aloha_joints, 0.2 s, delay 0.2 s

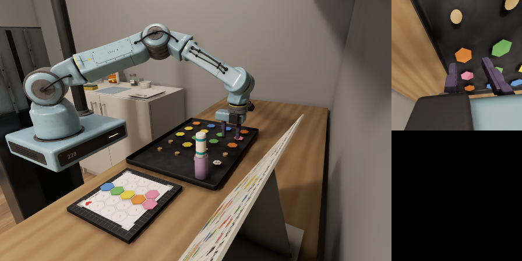R joints -48 67 -44 67 26 73 71, 638 303 840, 0 0 -100, -100 0 0, 43. Torso joints 517. Base. Camera 883 -437 1184, -45 80 -39, 88 48 -2
[-0.833, 1.176, -0.767, 1.173, 0.456, 1.281, 1.237, 0.60, 0.517, 0.000, 0.000, 0.000]

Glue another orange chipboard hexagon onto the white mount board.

[-0.824, 1.213, -0.755, 1.141, 0.477, 1.261, 1.252, 0.60, 0.517, 0.000, 0.000, 0.000]
